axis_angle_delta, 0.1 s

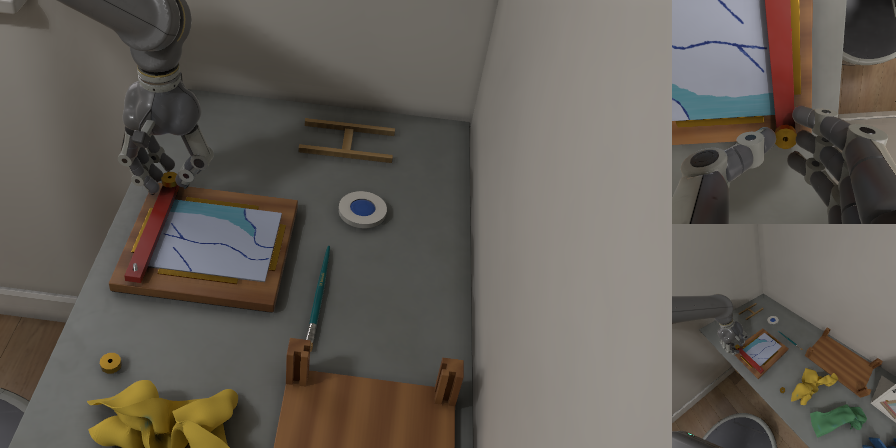R 560 131 64, 0 0 -100, -86 51 0, 22, tips 0 -22 176, 30 18 177, 0 24 179, -30 16 177. Base. Camera 474 -864 905, 26 67 -69, 95 -30 6

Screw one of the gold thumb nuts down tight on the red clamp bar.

position: -0.1 0.0 0.0; rotation: -0.16 0.60 -0.78 0.6; gripper: 0.7; thumb: 0.0 0.6 -0.2; index: 0.0 0.0 0.0; middle: 0.0 -0.4 -0.1; ring: 0.0 0.0 0.0
base: 0.0 0.0 0.0
